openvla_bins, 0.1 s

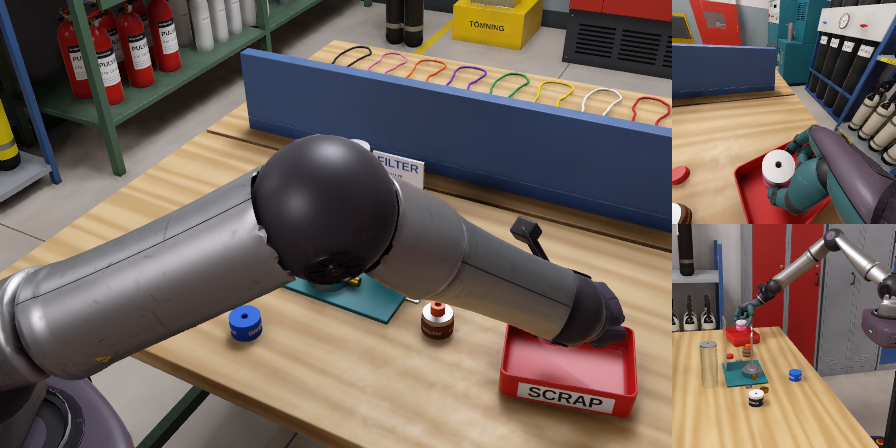R 295 131 947, -16 44 88, 91 -27 30, 27, tips 15 17 124, 15 74 126, 7 44 64, -10 42 57, -22 41 52. Base. Camera 762, -5 -81 -59

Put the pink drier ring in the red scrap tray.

128 128 128 128 128 128 31 128 128 128 128 128 128 128 128 128 128 128 128 128 128 128 128 128 128
